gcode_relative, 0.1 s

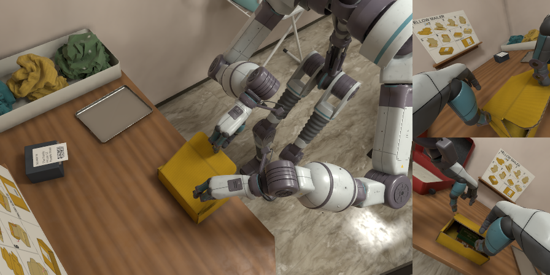R 603 31 974, 25 -1 -97, 97 1 25, 8, tips 22 38 153, 23 78 155, 9 54 93. L 736 136 946, 13 -30 -95, -86 44 -26, 45, tips 21 -13 153, 22 -103 155, 9 -54 93. Base. Camera 1103 406 1895, -43 -38 -82, -76 64 10

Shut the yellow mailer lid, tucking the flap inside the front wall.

T1 G91 G1 X-5.3 Y-0.1 Z-9.5 A0.0 B-0.6 C0.0 S7.9
T2 G91 G1 X2.7 Y-8.5 Z-2.4 A-1.0 B3.0 C2.5 S46.1
